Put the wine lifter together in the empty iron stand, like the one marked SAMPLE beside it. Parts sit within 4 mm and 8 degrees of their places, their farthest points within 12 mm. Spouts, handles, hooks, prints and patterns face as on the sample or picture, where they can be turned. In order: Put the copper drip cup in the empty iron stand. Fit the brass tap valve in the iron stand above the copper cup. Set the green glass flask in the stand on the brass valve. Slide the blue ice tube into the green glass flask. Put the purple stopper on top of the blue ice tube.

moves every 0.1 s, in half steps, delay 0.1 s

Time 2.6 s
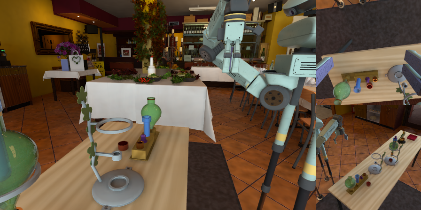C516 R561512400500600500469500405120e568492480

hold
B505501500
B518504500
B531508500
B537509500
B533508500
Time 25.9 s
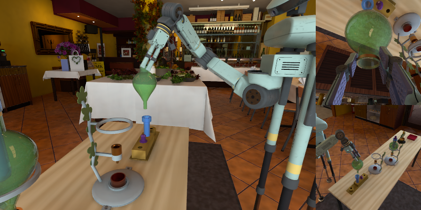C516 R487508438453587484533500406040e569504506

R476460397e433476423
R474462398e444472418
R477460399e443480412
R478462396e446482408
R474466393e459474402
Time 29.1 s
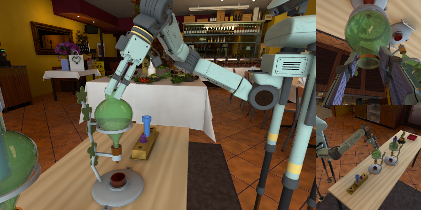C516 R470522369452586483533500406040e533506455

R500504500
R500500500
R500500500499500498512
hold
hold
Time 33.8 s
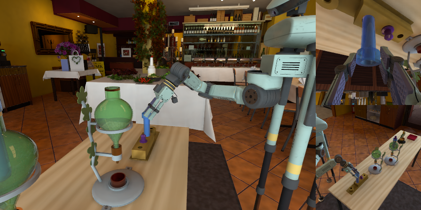C516 R490562442440577479533500406043e579553520

R497390488
R496390480
R492392467
R487398456
R484404444
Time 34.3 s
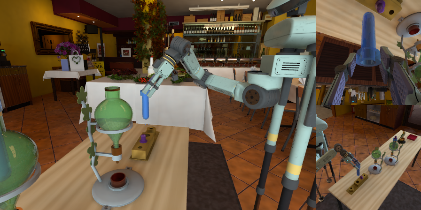C516 R488534437440577479533500406043e570535516

R484412435
R483416427e447432440
R481422423
R481426423
R481426423
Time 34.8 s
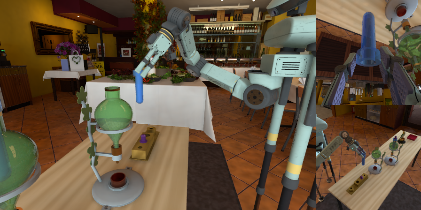C516 R484512419440577479533500406043e556514501

R479422419
R480424421e467446416
R479424419e458464405
R478428416e461466399
R476442408e471466397
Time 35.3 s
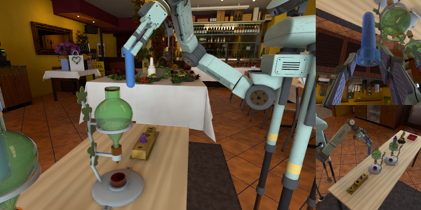C516 R478492398440577479533500406043e546499479

R476456403e471480390
R476480408e474494402
R477500414
R482506436
R490504458
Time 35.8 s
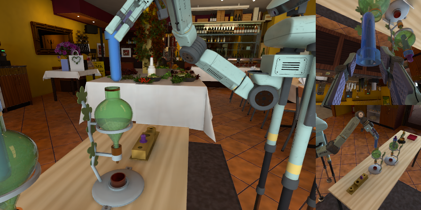C516 R472485373440577479533500406043e540494452

R494502483
R498502495
hold
hold
R501514502
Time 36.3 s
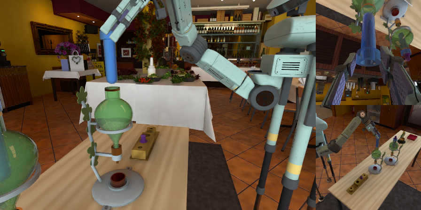C516 R471485370440577479533500406043e539493447

R501530502
R498542501
R500546500
R500564500
R500582500e482548532
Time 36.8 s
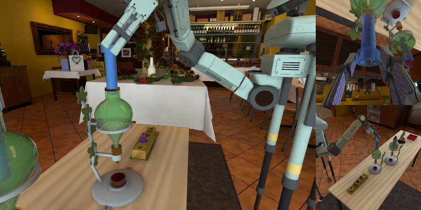C516 R471495370439576479533500406043e537497451

R500590500e481550530
R500584500e484546527
R503562501
R501540502
R500520500
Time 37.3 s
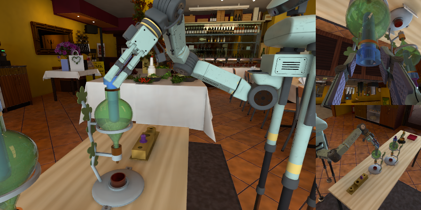C516 R471515370439576479533500406043e533509459

R500508500500500500514
hold
hold
hold
hold
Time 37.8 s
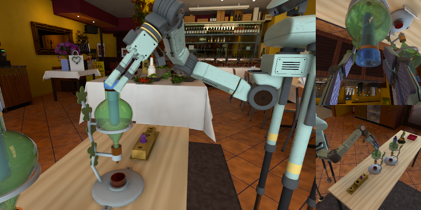C516 R471517370439577479533500406057e533510460

hold
R500478500
R502454504
R507438525502500499500
R515444553
R521468581501500497500e519500557
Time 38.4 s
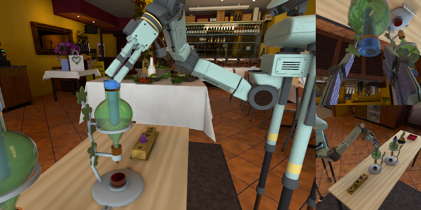C516 R472509372440577479533500406057e534506459

R524500599500500496500e519520577
R522532598502500495500e520536585
R522554593502500495482e522544584
R522574578503500492500e519556577
R518584564503500492500
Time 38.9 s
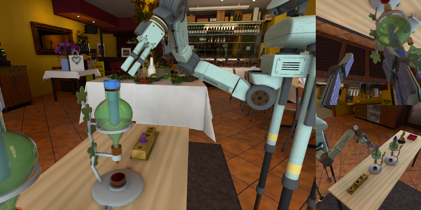C516 R478510395442579480533500406057e540511479

R513594553
R511598545502500495500
R512600543503500492500
R512600541503500492500e521566543
R511600543501500493500e524568540
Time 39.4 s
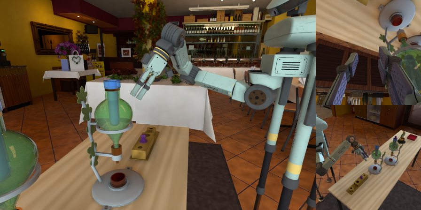C516 R481535409446582481533500406039e546527494

R511602543501500493500e528570538
R511598543502500495500
R512596541502500495500
R511592539502500495500
R510580533502500495500
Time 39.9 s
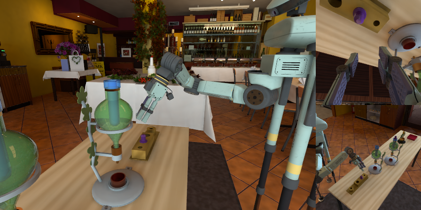C516 R484561421450585482533500406039e554545505

R507560525
R506536517501500497500
R503516507501500497500e506514504
R501506502
hold
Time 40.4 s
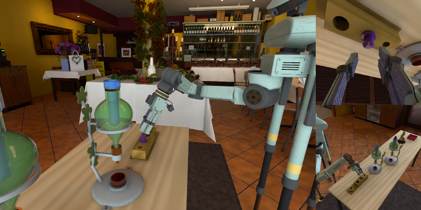C516 R486575427453586483533500406039e560553509

hold
R500518500
R500536500
R500542500
R500534500500500500475
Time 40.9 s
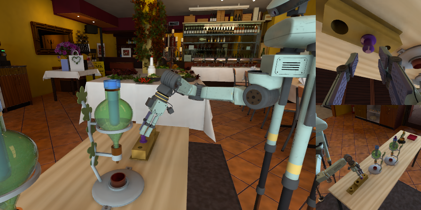C516 R486579427453587483533500406039e560555509

R500522500
R500510500
hold
hold
hold
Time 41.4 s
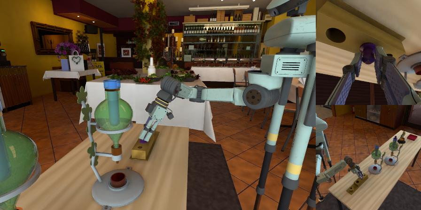C516 R486584426453587483533500406023e561558509

hold
R500500500500500500491
hold
hold
R500476500
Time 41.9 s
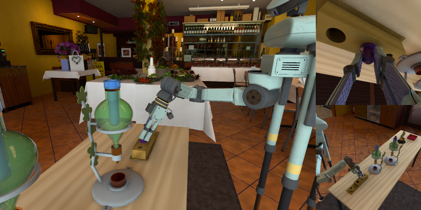C516 R486584427453587483533500406022e561558509

R500448500e490476498
R498422496e482460493
R498402490e475442487
R496394482e465432476
R492390473
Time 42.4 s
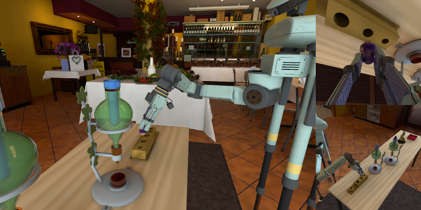C516 R486572426453587483533500406022e558549508

R488396464
R488398457
R487404451e459436448
R485404443
R484410444
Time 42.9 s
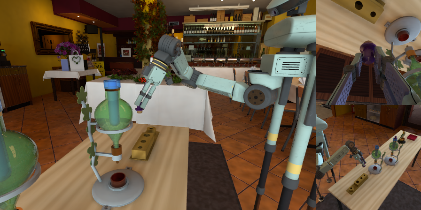C516 R483541416453587483533500406022e548530497

R484408444
R483406442
R485408441
R484408439
R481414434e486444414
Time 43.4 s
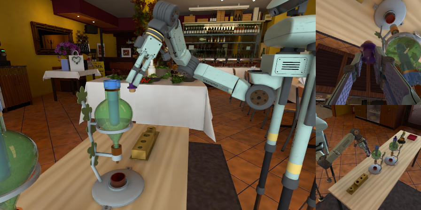C516 R479517401454587484533500406022e540511480

R478430422e484452406
R475452410e486460401
R474478408e488474409
R475496415
R480506435
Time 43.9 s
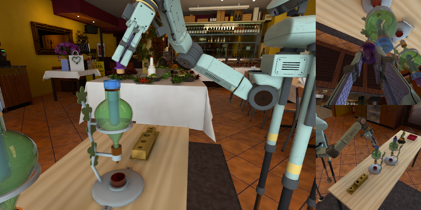C516 R473501379454587484533500406022e537499455

R487506460
R494506481
hold
hold
hold
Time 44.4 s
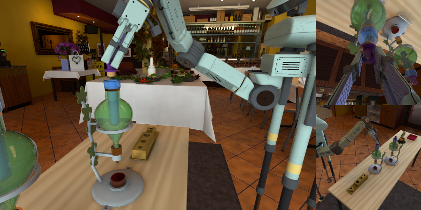C516 R470502369453587484533500406022e536498445

R500514500
R500528500
R498536501
R498532501
R497530499
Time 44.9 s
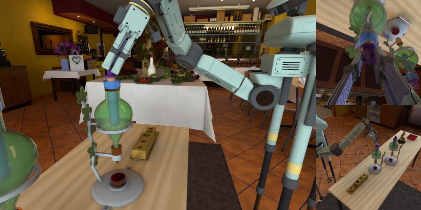C516 R470506369453586483533500406022e535501448

R495532498
hold
R493526499
hold
hold
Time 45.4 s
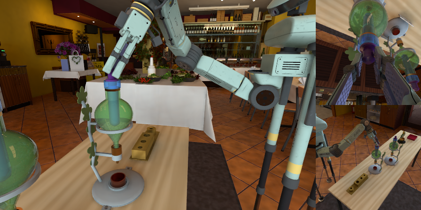C516 R471508369452586483533500406022e534502449

R494516501
R496506500
R498498501
R500492500
R502492499
R502494499
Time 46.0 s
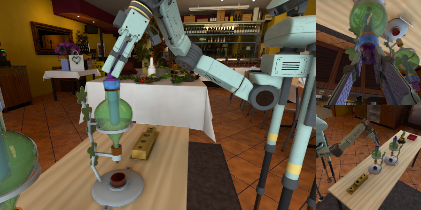C516 R470508369453587483533500406022e534501448

hold
hold
R500502500
R500506500
R501506502
R501504502500500500515
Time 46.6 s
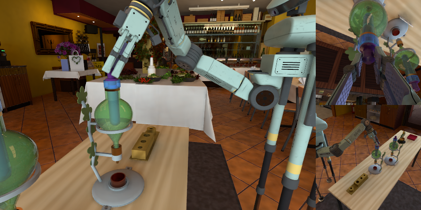C516 R470508369453587483533500406022e534501448

hold
hold
hold
hold
hold
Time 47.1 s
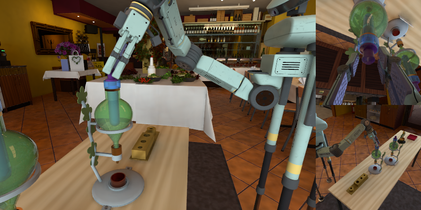C516 R470508370453587483533500406037e534502449

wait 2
R507484501
R515466504
R536452512
R552450518e514480516
R558456522
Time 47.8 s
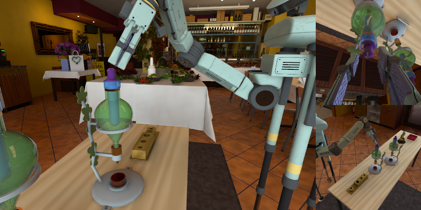C516 R474502371453587483533500406037e536498449

R555470519
R541482514
R528488509
R513494505
hold
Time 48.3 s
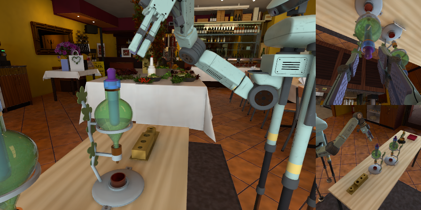C516 R487494375453587483533500406037e539495454

hold
hold
hold
hold
hold
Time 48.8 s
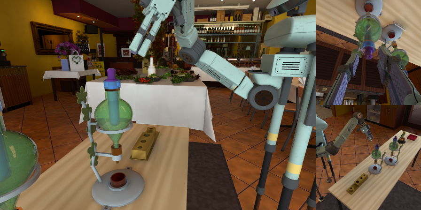C516 R487494375453587483533500406037e539495454

hold
hold
hold
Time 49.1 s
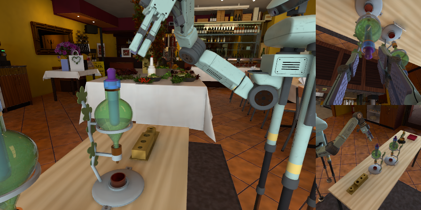C516 R487494375453587483533500406037e539495454

hold
hold
hold
hold
hold
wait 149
done
